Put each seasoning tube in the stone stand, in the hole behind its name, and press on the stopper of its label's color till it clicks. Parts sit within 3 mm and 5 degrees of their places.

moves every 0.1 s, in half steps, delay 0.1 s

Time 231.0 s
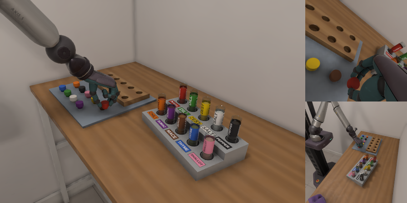C529 R464590418500600500583500555020t515530624i524565625m507565625r490540561l479540556e398469368

R622430509l500501498
R626436509r500501497l500501498e564498501
R628442508e565506507
R630444507l500501498e566512511
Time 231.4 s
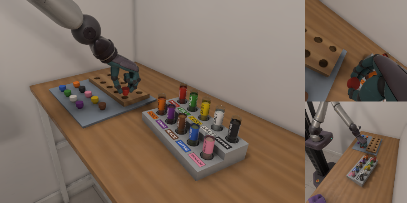C529 R484578420500600500583500555020t515530624i524565625m506565625r490541558l479541553e408468367

R631448509r499501499e574516511
R631450509
R633456508
R633462510r500501499
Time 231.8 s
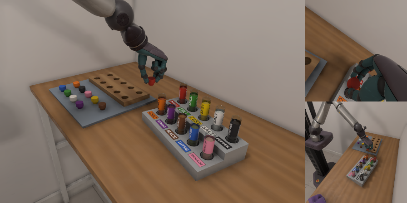C529 R506570422500600500583501555020t515530624i524565625m506565625r490542557l478541552e421471369

R623478506
R599498505
R566512502t502521493i498490497m500489495
R534510500t502519494i499491498m500490496l500500499
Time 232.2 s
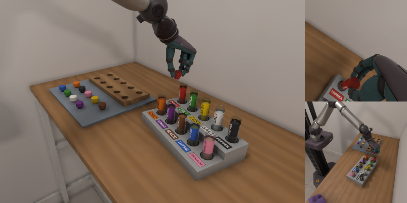C529 R526567423500600499583501555020t515530624i524565625m506565625r490543556l478541551e433477372

hold
Rt501519494
hold
hold
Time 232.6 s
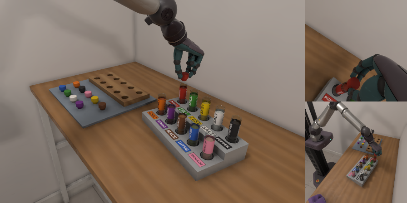C529 R529568424500600500583500555020t515530624i524565625m506565625r490543556l478541551e435478372

R498508496
R497514495
R497520495
R500518496
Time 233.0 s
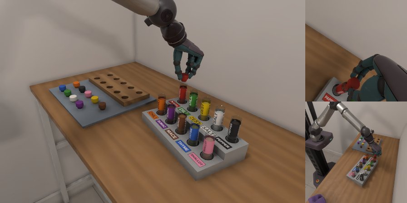C529 R528570423500600500583500555020t515530624i524565625m506565625r490543556l478541551e435479372

R501518497
R501516497
R499512498
hold
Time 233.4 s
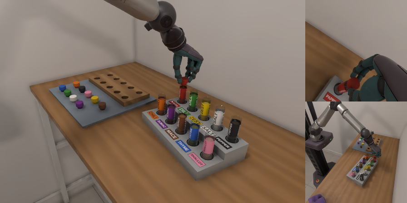C529 R529573423500600500583500555020t515530624i524565625m506565625r490543556l478541551e436480373

hold
hold
R498510496
R498520496
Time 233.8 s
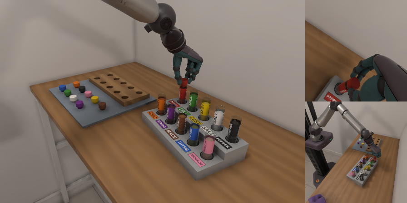C529 R528573423500600500583500555020t515530624i524565625m506565625r490543556l478541551e436480373

R498528496
R498530496t502521493i498490497m500489496
R498530496t503524491i498489496m500488495
Rt504527490i497487495m499487495
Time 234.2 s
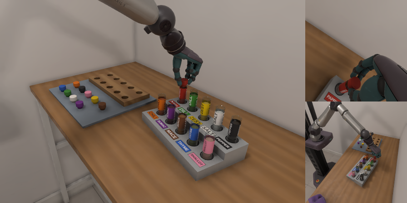C529 R528576423500600500583500555017t514532624i524564625m506563624r490543556l478541551e438481373

Rt504524491
hold
hold
hold
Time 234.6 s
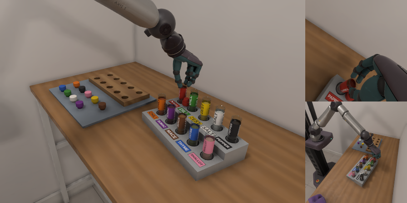C529 R529576423500600500583499555017t514532624i524564624m505562624r490543556l478541551e438481373

hold
R498502496t503519494i499490497m501492497
R498496496t501506498i500497499m500497499
Rt500499500i500501500m500501500
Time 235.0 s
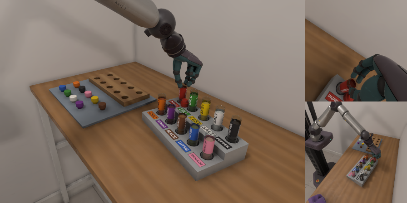C529 R529576423500600500583500555017t514532624i524565624m505562624r490543556l478541551e438481373

Rt500497500i499503500m499503500
Rt500495500i499505500m500505500
Rt501489500i500511500m500511500r500500503l501499503
Ri500508501m501509501r500499504l500499503
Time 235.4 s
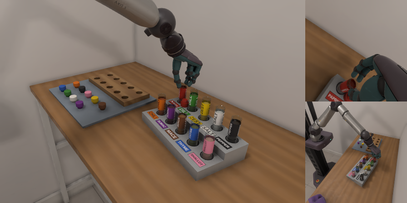C529 R528576423500600500583500555030t514525624i524571625m505568624r490543556l478541551e437481373

Ri500503501m501506501r500498507l501498506
Rt500498501r500499504l500499503
Rr500500504
R500496496m501500500r500500502l500500502
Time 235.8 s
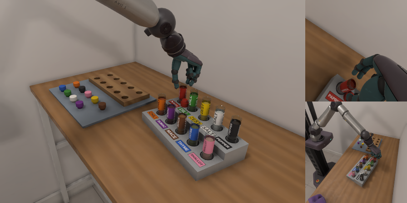C529 R528576423500600500583500555041t514519625i524574626m506574625r490541563l478539556e437480373

Rr500500502
Rr500500502
Rl501500502
Rr500499501
Rr500499501
hold
